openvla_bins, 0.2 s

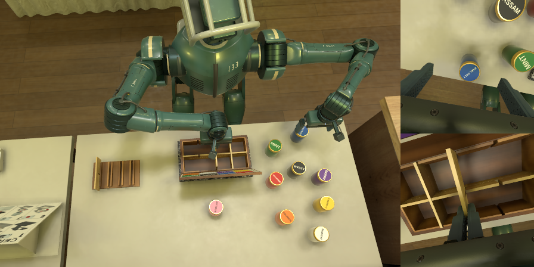R 56 46 1121, 1 38 92, -100 6 -2, 4. L 423 -17 1087, 0 36 93, -100 7 -2, 110. Base. Camera 1929, 0 -36 -93

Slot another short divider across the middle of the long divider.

128 129 128 133 127 128 0 128 128 128 128 128 128 255 128 128 128
